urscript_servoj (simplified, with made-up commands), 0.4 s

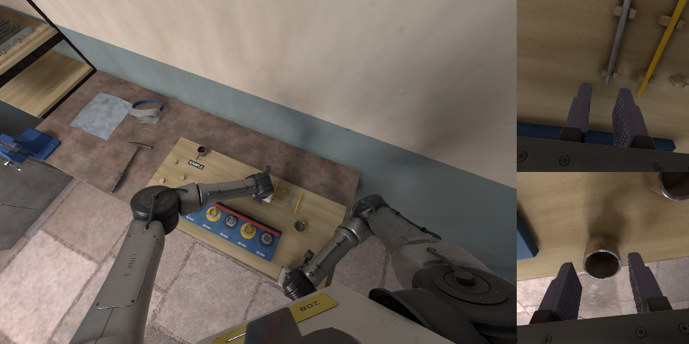R joints 24 30 -113 130 12 -94 154, 56 -88 69, -1 -1 -100, -68 -73 1, 52. L joints 61 -1 -112 79 63 -66 48, 381 -90 55, 0 0 -100, -69 -72 0, 26. Torso joints 557. Base. Head -19 69. Camera 213 -18 830, 34 -12 -93, -33 -95 0
right: servoj([0.4178, 0.5188, -1.9659, 2.2693, 0.2106, -1.6436, 2.6881])
right: rq_move(114)
left: servoj([1.0706, -0.0123, -1.9634, 1.3857, 1.1046, -1.1494, 0.8409])
left: rq_move(185)
set_torso([0.557])
set_base([0.000, 0.000, 0.0000])
set_head([-0.3311, 1.2012])

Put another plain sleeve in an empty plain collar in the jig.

right: servoj([0.4188, 0.5192, -1.9647, 2.2700, 0.2124, -1.6428, 2.6874])
left: servoj([1.0413, -0.0191, -1.9692, 1.3468, 1.0910, -1.1222, 0.8239])
left: rq_move(207)
set_base([0.000, 0.000, 0.0001])
